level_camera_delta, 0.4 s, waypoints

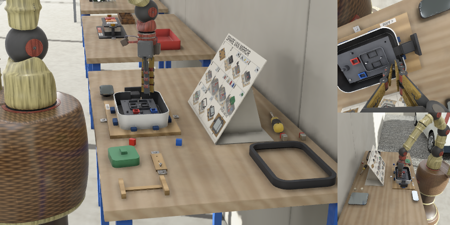R -74 572 1888, 0 100 0, 13 0 99, 8. Base. Camera 658, 0 33 94, 100 -1 0

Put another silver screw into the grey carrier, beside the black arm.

R501527501500502500498 B500500500
